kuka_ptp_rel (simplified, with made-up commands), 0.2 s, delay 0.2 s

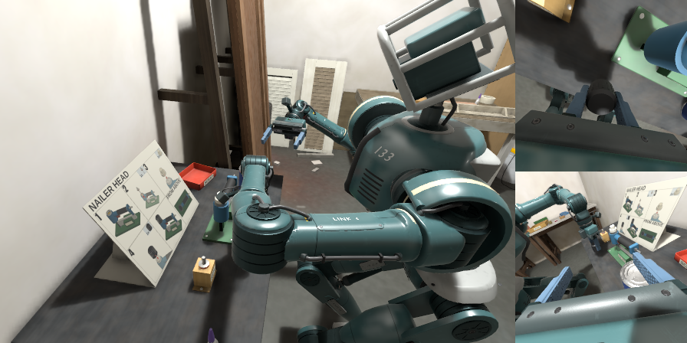R joints -18 48 37 120 -55 81 -51, 338 -291 836, 31 91 -27, 93 -35 -10, 110. L joints 93 17 -102 104 -90 78 96, 390 9 698, -1 -1 -100, 17 -99 1, 45. Torso joints 179. Base. Camera 340 617 1271, 6 -85 -52, -99 -11 5

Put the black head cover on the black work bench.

L: PTP_REL {A1 -0.58, A2 -0.09, A3 -0.41, A4 -0.19, A5 -0.65, A6 -0.45, A7 0.05}
L: GRIP(35.2)
